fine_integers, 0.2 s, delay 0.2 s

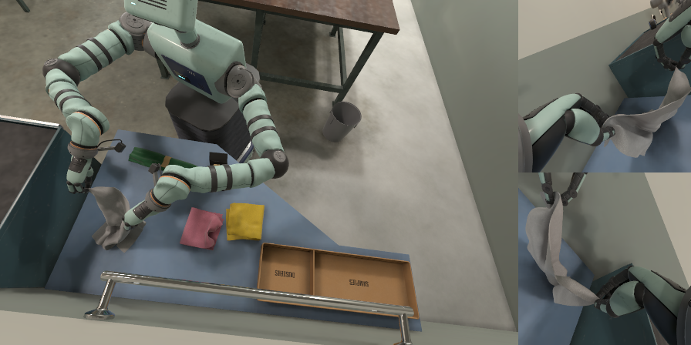R 662 17 177, 21 -13 -97, 95 25 17, 0, tips 13 36 104, 17 48 105, 3 47 105. L 667 207 184, 18 -29 -94, -95 20 -24, 0, tips 13 -35 103, 17 -45 105, 4 -43 104. Base. Camera 674 526 875, -43 -13 -90, -49 86 11
66229,1706,17705,17847,22798,445,0,1285,3605,10351,1728,4824,10481,322,4678,10473,66673,20658,18380,18943,-24000,5253,0,1280,-3535,10319,1747,-4533,10478,379,-4342,10450,0,0,0

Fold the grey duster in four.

64351,1148,20401,18600,22554,660,0,1326,3881,10248,1707,4520,10373,336,4516,10397,64825,21035,20924,19546,-23506,5154,8,1384,-4479,9955,1685,-3746,10162,402,-4085,10258,4,-4,-4
